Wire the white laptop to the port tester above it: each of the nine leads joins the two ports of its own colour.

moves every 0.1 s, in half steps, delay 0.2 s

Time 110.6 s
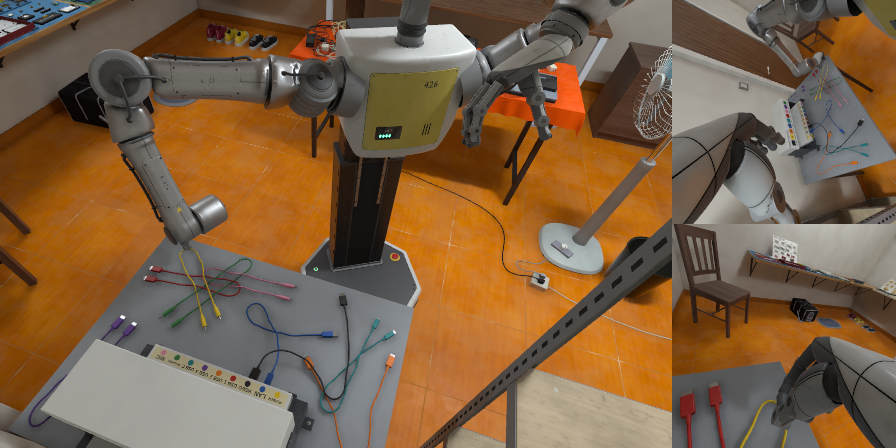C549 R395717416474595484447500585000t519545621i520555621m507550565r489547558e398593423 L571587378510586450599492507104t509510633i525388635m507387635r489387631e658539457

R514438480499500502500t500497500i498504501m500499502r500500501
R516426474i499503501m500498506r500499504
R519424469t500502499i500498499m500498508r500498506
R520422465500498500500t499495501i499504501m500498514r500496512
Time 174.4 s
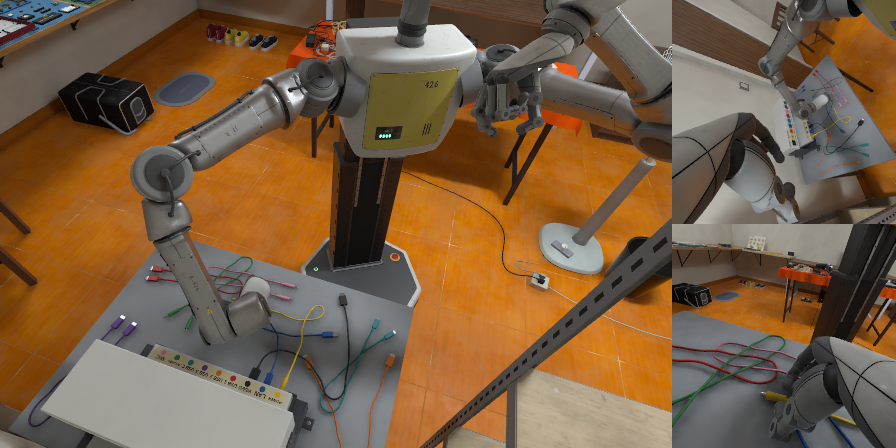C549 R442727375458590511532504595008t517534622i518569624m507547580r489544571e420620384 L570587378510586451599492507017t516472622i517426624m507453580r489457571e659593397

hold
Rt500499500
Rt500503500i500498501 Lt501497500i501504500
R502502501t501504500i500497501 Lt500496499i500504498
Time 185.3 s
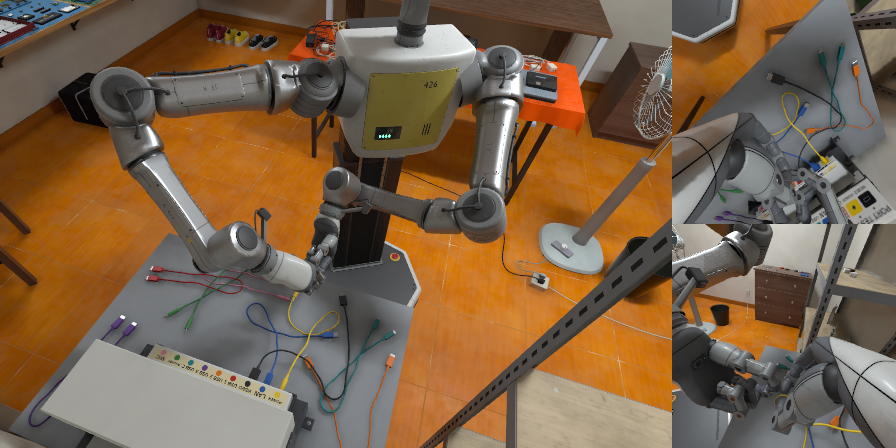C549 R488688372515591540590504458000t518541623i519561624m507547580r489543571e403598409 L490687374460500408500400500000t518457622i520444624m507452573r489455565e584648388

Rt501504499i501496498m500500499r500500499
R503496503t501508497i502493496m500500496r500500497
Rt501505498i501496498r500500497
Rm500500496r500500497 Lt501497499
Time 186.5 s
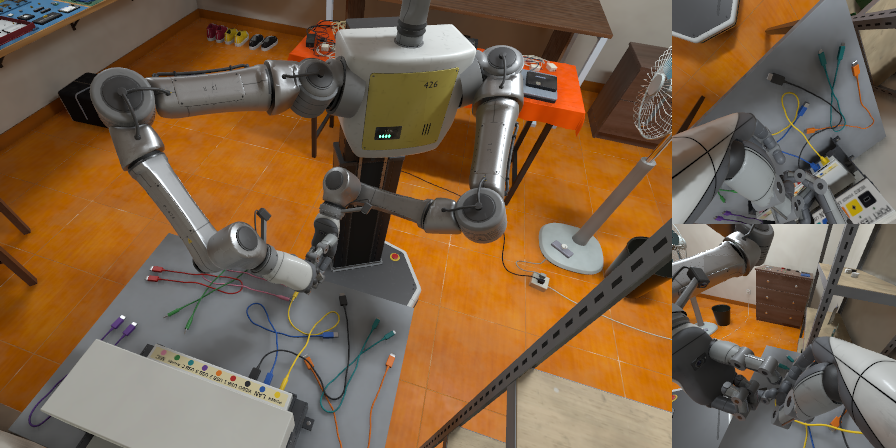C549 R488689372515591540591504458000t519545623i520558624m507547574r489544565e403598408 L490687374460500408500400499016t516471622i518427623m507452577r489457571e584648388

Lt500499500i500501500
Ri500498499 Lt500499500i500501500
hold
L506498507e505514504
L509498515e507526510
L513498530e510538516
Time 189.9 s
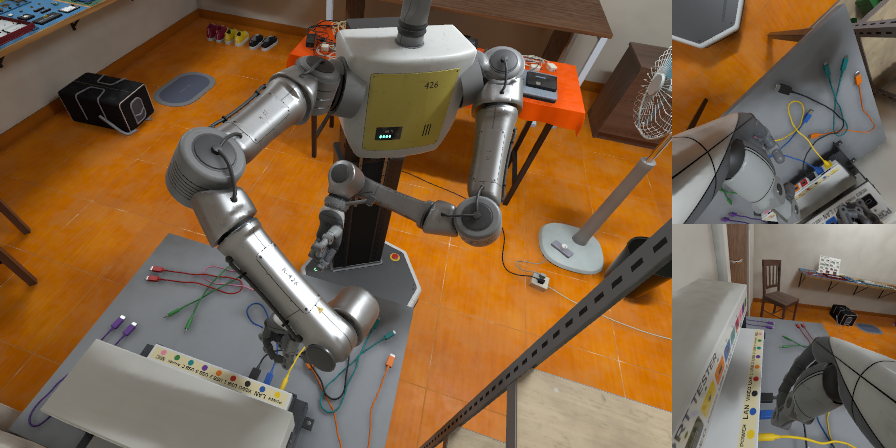C549 R474686320479592466421504561000t519545622i520558623m507547574r489544565e450597363 L493687381460500408500400500017t516472622i517426623m507453580r489456571e586657392

R486508458498478499500
R492506474
hold
R502496501
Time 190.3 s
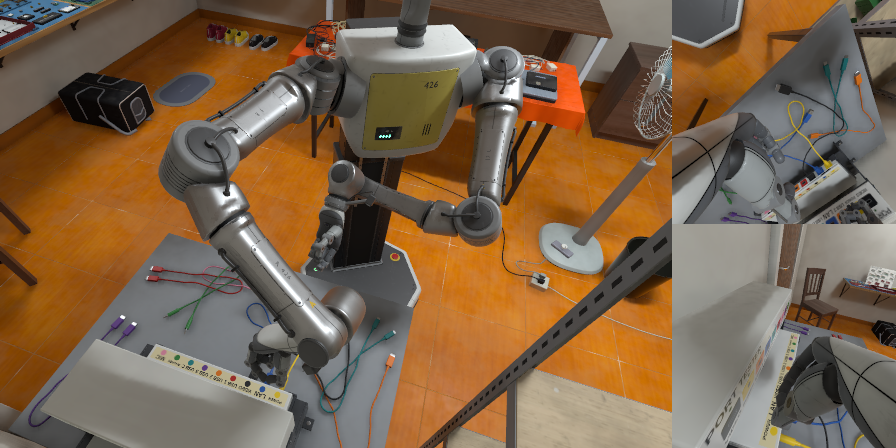C549 R471688310488592462408504539000t519545622i520558623m507547574r489544565e448595364 L493687381460500408500400499017t516472622i517426623m507453580r489456571e586657392

hold
R501498503500500500500
R501498503
L502498501
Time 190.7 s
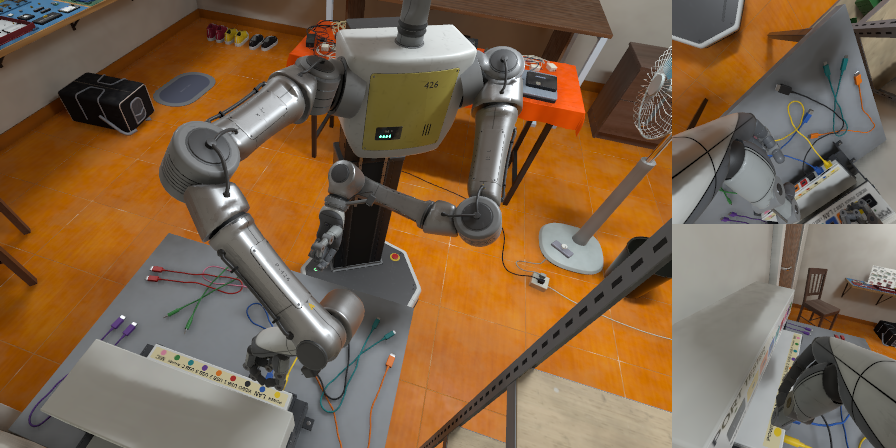C549 R470688310488591461408504539000t519545622i520558623m507547574r489544565e448595364 L493687381460500408500400500017t516472622i517426623m507453580r489456571e586657392

L510498493502498501500
L523498478505492502500e521486488
L541498455512484503500e536472479
L559494434519476507500e553460471
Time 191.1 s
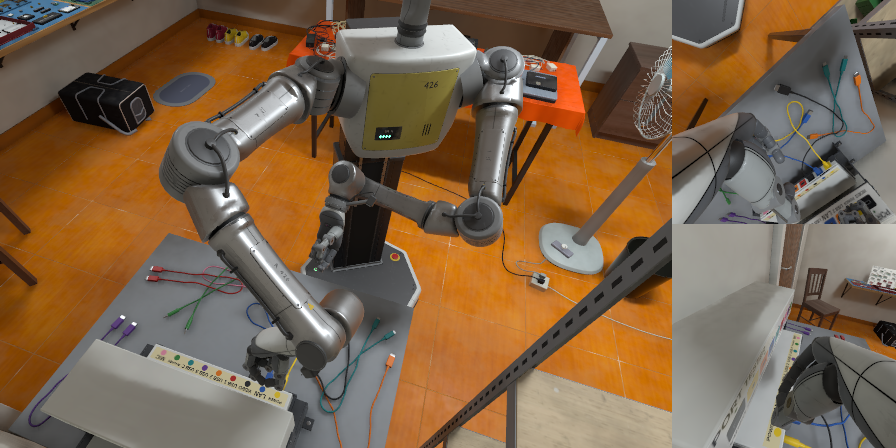C549 R470688310488592462408504539000t519545622i520558623m507547574r489544565e448595364 L494687379461501408501400498017t516472622i517426623m507453580r489456571e587657392

Ri500497499 L577486419524470511500e568446467
L594472409528462515500e582432465
L608454404530454520500e595416466
L616436410532450526500e603402472
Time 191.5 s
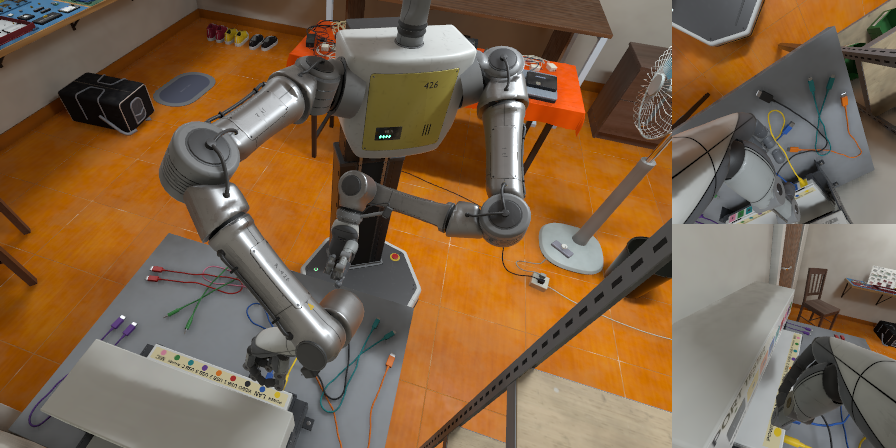C549 R470688310488592462408504539000t519545622i520558623m507547574r489544565e448595364 L508686365478513403508401485017t516472622i517426623m507453580r489456571e597650387

L623412420532446532500e608386481
L624388431532442537500e615372493
L617366452531440543500e617364509
Re503504499 L610346476528442548500e614360526
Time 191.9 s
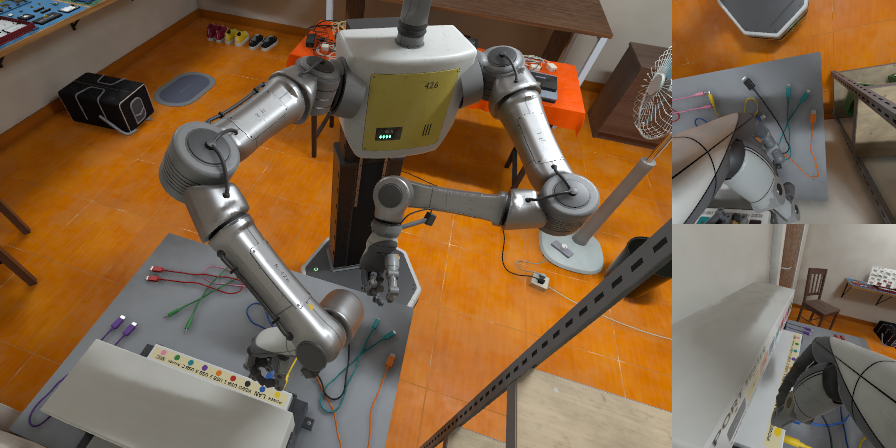C549 R470688310488592462408504539000t519545622i520557623m507547574r489544565e448595364 L533673346508534406535411471017t516472622i517426623m507453580r489456571e618630381

L598334501526444549500e610360544
L586324524523448550500e605368559
L571324546522452552500e596378573
L559330564521458549500e585386583
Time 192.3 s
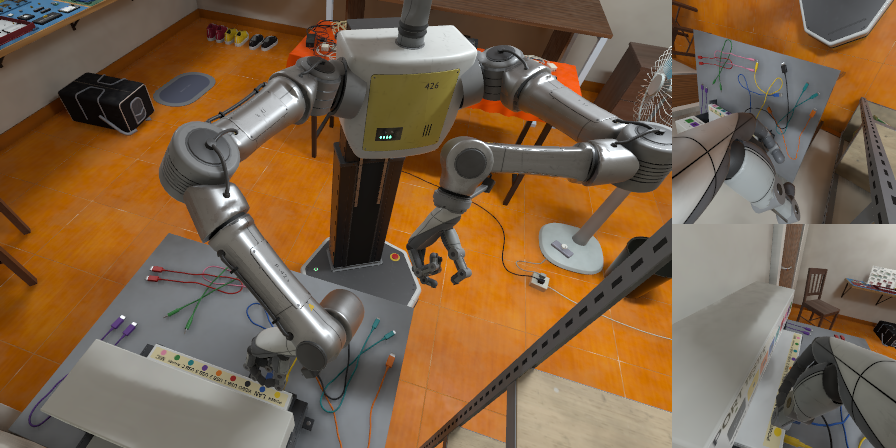C549 R470688310488592462408504539000t519545622i520557623m507547574r489544565e447595364 L556642343527558423573435477017t516472622i517426623m507453580r489456571e641601386

Ri500498499 L549340580519462546500e577400590
L539358588516468542500e567418590
L529380590516476538500e558436586
Ri501498499 L521398584514480533500e546448578
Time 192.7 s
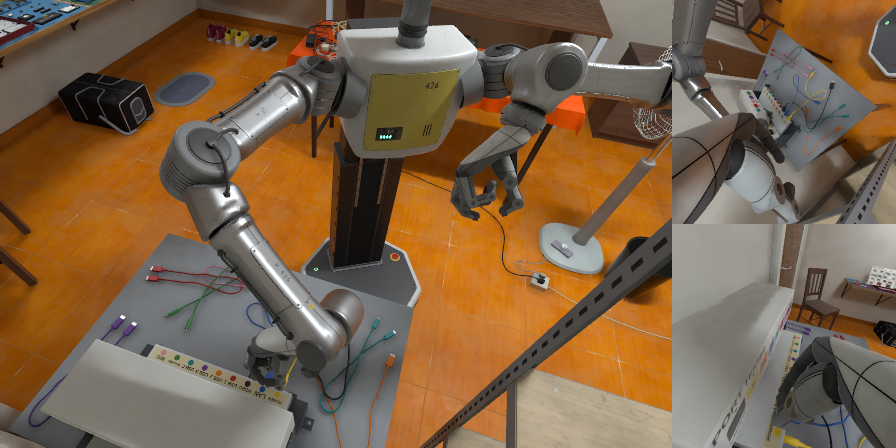C549 R470688310488592462408504539000t519545622i520557623m507547574r489544565e447595364 L567609357523576440594467494017t516472622i517426623m507453580r489456571e660577403

L515420573510484527500e534462566
L510444560509488519500e525476551
L506464540506494511500e516486532
L503482521504498506500
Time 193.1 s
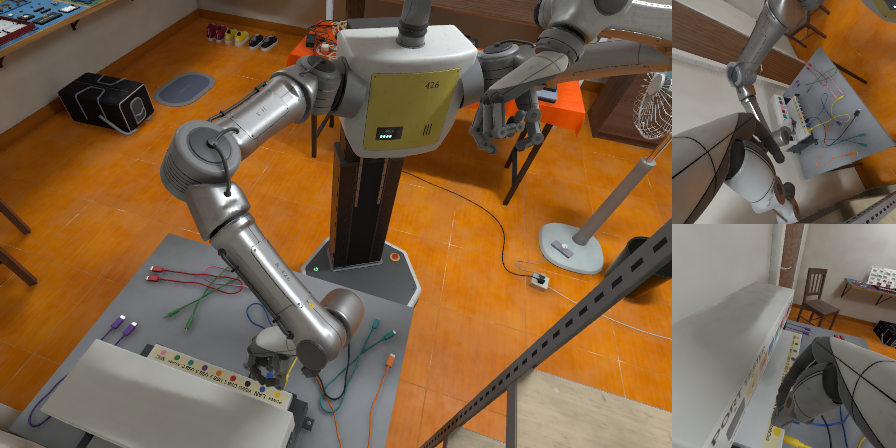C549 R470688310488592462408504539000t519545622i520557623m507547574r489544565e447595364 L570590374513585448599489506017t516472622i517426623m507453580r489456571e670565420

hold
hold
hold
hold
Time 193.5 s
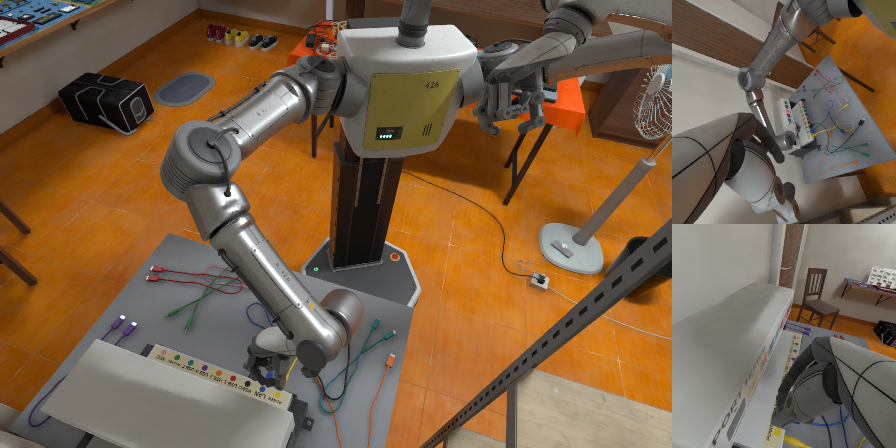C549 R470688310488592462408504539000t519545622i520557623m507547574r489544565e447595364 L571587378510586450599493507017t516472622i517426623m507453580r489456571e673563425

hold
hold
hold
L498500504
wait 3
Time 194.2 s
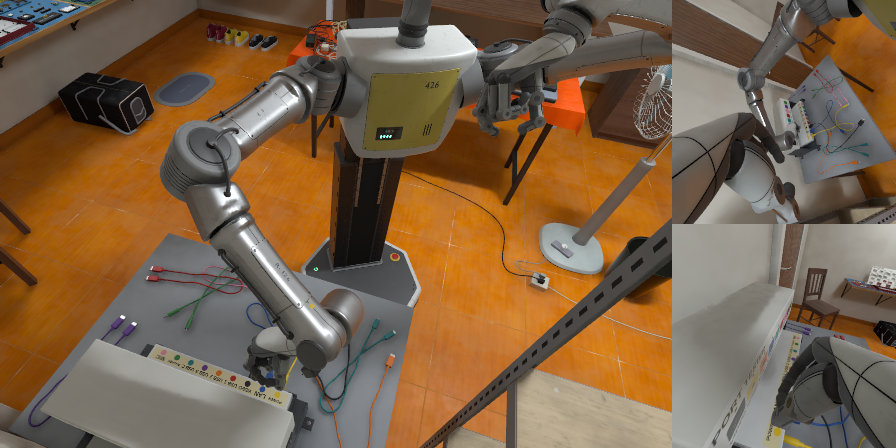C549 R470688310488592462408504539000t519545622i520557623m507547574r489544565e447595364 L571587378510586451599492507017t516472622i517426623m507453580r489456571e672563425

Rt500501500i500499499r500500501
Rt499495500i499505500m500500502r500500503
Rt498489500i499511500m500500505r500499505
Rt498488501i498512501m500500506r500499505
hold
Ri499502500
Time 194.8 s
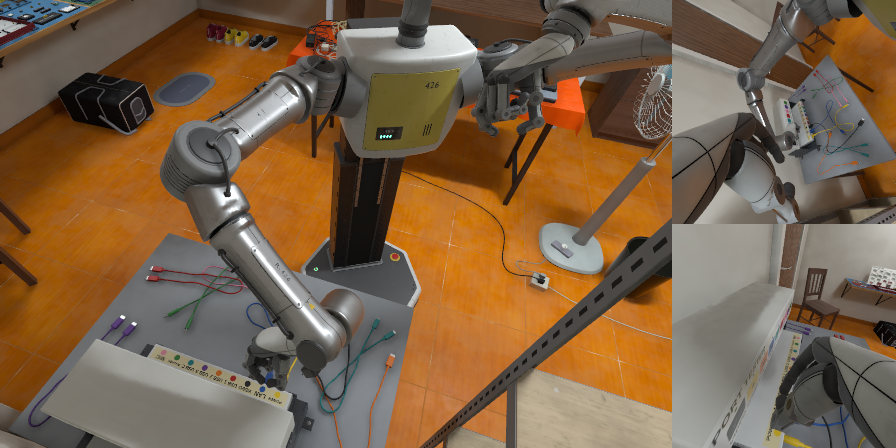C549 R470688310488592462408504539000t518540622i519563623m507547576r489544568e447595364 L571587378510586451599492507017t516472622i517426623m507453580r489456571e672563425

R501490503500502500500t500499500
R502474505500504500500
R502470514500516500500t500501500
R505486528499540502500
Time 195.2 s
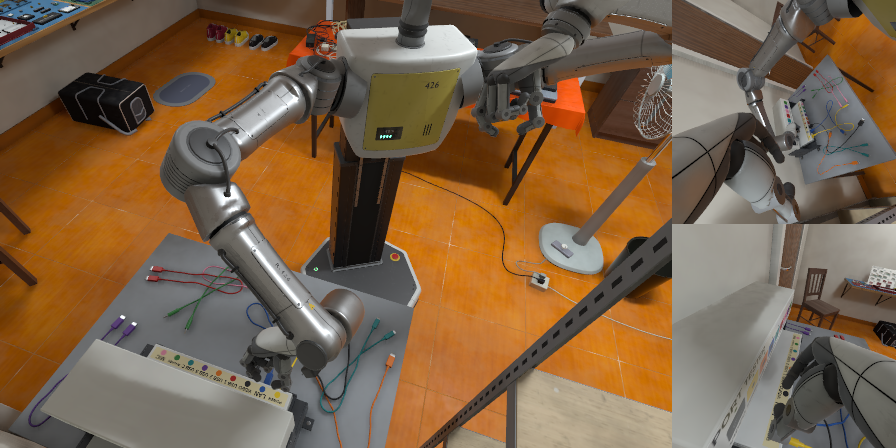C549 R470687310487592462408504539010t517532623i518570624m507547580r489543571e447595364 L571587378510586451599492507017t516472622i517426623m507453580r489456571e672563425

R506508540499560502500
R508518545500572500500
R507520547500574500500
R505520546500576500500e513538491
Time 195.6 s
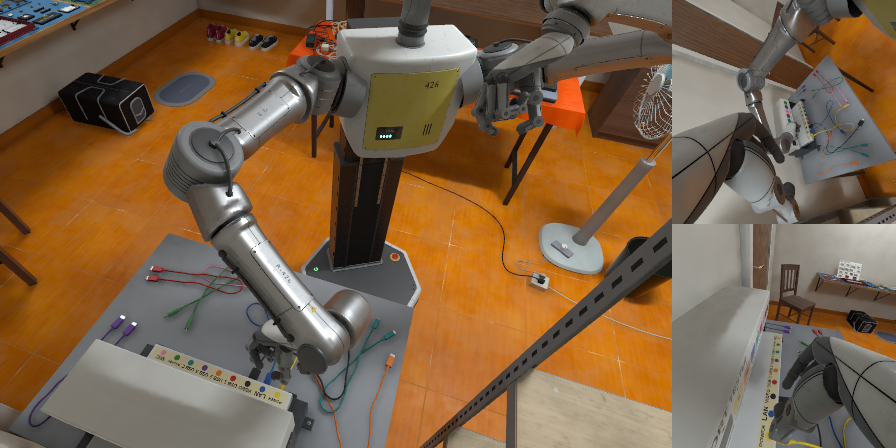C549 R471685315478591466421504561009t517532623i518570624m507547580r489543571e449596363 L571587378510586451599492507017t516472622i517426623m507453580r489456571e672563425

R504520548499576502500 L500498504
R504520548499574502500
R503520547500574500500
R502520545500576500500
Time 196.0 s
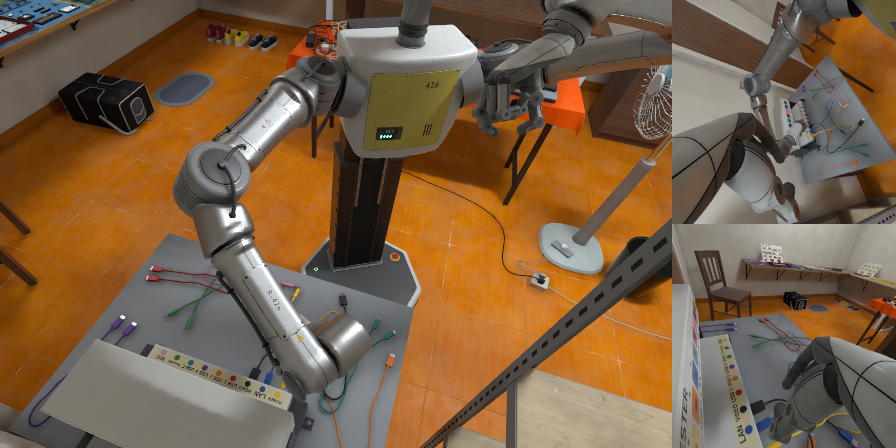C549 R472689325463591481463504593009t517533623i518570624m507547580r489543571e451603362 L571587378510586451599492507017t516472622i517426623m507453580r489456571e672563425

R501520547500576500500
R501520547500576500500
R500520548500576500500
R500520548500576500500
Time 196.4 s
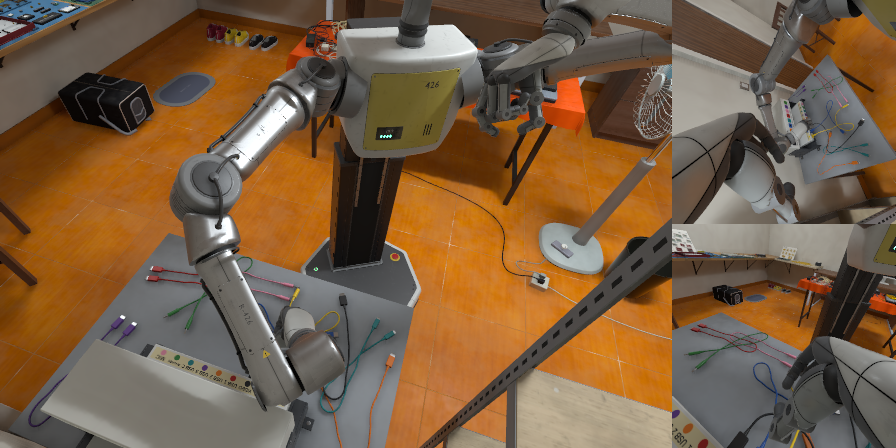C549 R472693335458591503515504599009t517533623i518570624m507547580r489543571e445611364 L571587378510586451599493507017t516472622i517426623m507453580r489456571e672563425

R498520547501576498500
R498520547499576497500
R497520549498576499500
R497518549500576500500e430496561
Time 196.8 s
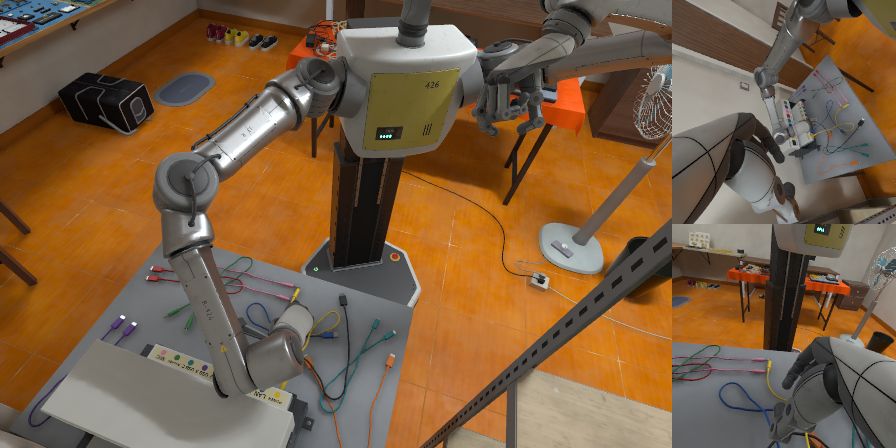C549 R473697345465590524564504577009t517533623i518570624m507547580r489543571e433615372 L571587378510586451599493507017t516472622i517426623m507453580r489456571e672563425

R497518549501576498500
R497520549501576498500
R496520553500576500500
R496520553498576499500
